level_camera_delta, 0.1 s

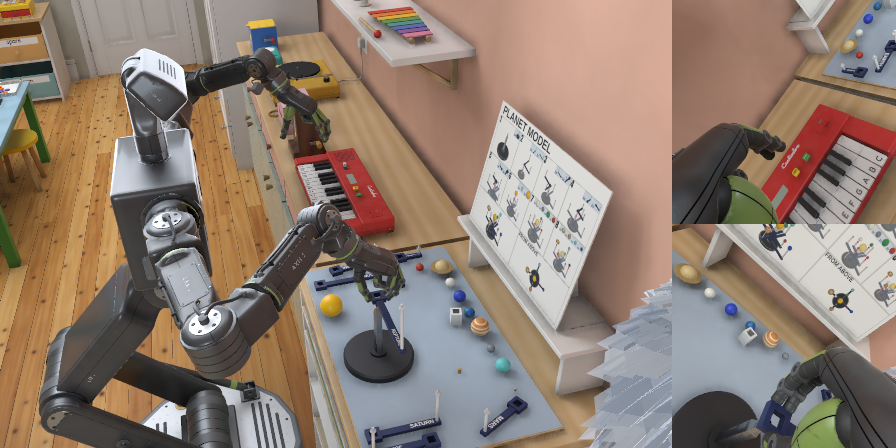R 39 838 1032, 2 100 -4, 97 -1 24, 22, tips 15 29 124, 23 66 125, 7 66 125, -10 42 56, -22 41 51. L -128 777 1644, 0 100 0, -98 0 21, 96, tips 15 12 123, 24 -105 124, 6 -106 125, -10 -40 66, -22 -39 60. Base. Camera 1802, -3 54 84, 100 5 0

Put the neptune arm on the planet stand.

R499514501500501500485t503525491i499488496m499486494r500500500l500500500 L500500500500500500500t500500500i499500500m500500500r500500501l500500500
